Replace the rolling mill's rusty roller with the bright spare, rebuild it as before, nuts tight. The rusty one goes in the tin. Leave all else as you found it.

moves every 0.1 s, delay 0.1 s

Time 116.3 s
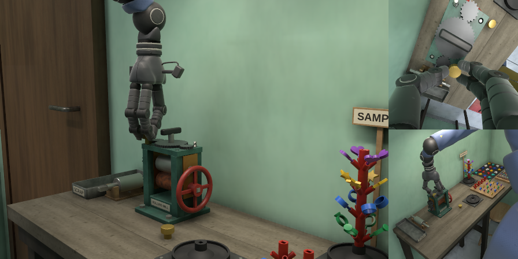C508 R474540494498600495463495407014t500481676i515518677m485517677e480415390

Rt500498500i500502500m500502500
Rt500497499i500503499m500503499
Rt500495500i500504500m500505500
Ri500505500m500506500
Rt500497501i500504501
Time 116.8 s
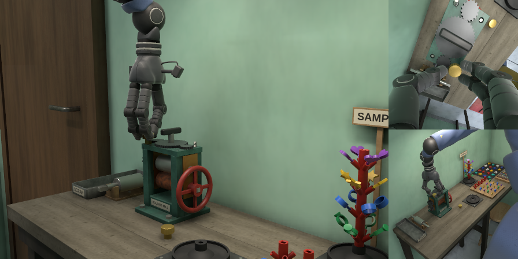C508 R474539494498600496463495407024t500476676i515523677m485523677e480415390

Rt500498501
hold
R498498499500502499500t500494500i500505500m500505500
R497498497501504499500
R496498496503506499500
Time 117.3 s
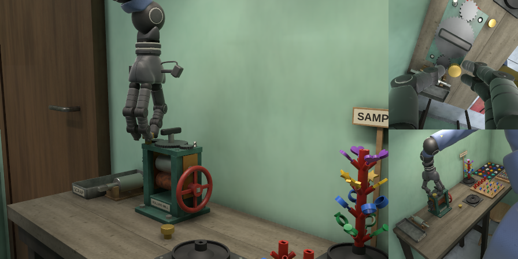C508 R474539494498600496461496408035t500471677i515528678m485528678e480415390

R496498495503507499500
R496497494503506499500
R493498492501503499500
R490499493
R485499498
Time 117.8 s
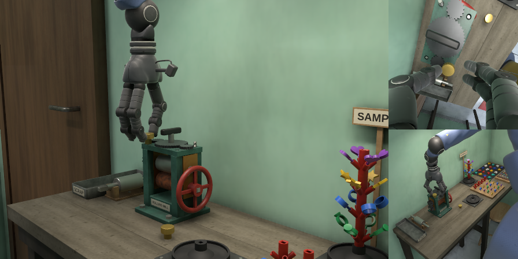C508 R472539491500600501453501412043t500465677i515531678m485531678e483416384

R482499499t500505499
R482500496t500508499
R486499491t500509499
R493499487
R500499485t500507498e503500487
